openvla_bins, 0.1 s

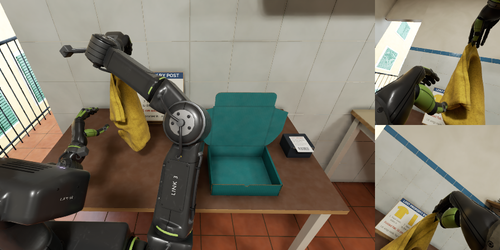R -246 -243 732, -5 23 97, -6 -97 23, 0, tips 12 54 118, 21 53 125, 2 58 126, -12 49 122, -27 51 109. L -340 -25 805, 49 -41 77, 56 83 8, 59, tips 15 -10 124, 21 -84 125, 4 -84 125, -12 -85 122, -27 -86 109. Base. Camera 1572, -1 -80 -60

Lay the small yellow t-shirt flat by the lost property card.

128 127 128 128 128 128 0 128 128 128 128 128 128 128 128 128 128 128 128 128 128 128 129 128 128 136 121 129 150 128 128 128 128 128 128 128 129 128 128 128 128 128 128 128 128 128 128
